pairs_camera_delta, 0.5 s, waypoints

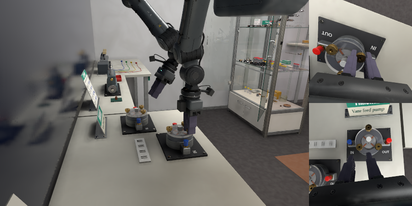R -4 -41 1032, -51 85 10, -33 -31 89, 29. L 130 97 846, 2 95 33, 31 31 -90, 21. Base. Camera 1299, -1 -95 -33

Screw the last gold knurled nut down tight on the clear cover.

R: position x=+1 y=+0 z=-1 rotation rx=+0.0 ry=+0.0 rz=-0.1 | L: position x=+2 y=+0 z=-1 rotation rx=-0.3 ry=-0.1 rz=-0.1 grip=+15 | base forward=+0 left=+0 turn_left=+0.0
